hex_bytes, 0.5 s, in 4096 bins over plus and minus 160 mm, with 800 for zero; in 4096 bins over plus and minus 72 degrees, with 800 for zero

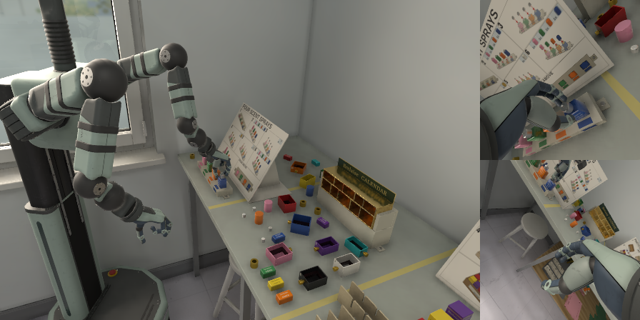R -231 608 703, 0 100 0, 82 1 57, 48, tips 13 9 105, 20 69 105, 6 70 105, -8 33 55. L -60 628 1093, 0 100 0, -80 0 -61, 27, tips 13 -19 104, 20 -59 106, 5 -59 105, -9 -34 55. Base. Camera 708, 1 46 89, 100 -2 0

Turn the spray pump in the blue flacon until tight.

80080080080080080066680080080080080080080080080080080080080C7F17F18007FF815D9D8007B78007FA8577FB80084D800800800800800800800
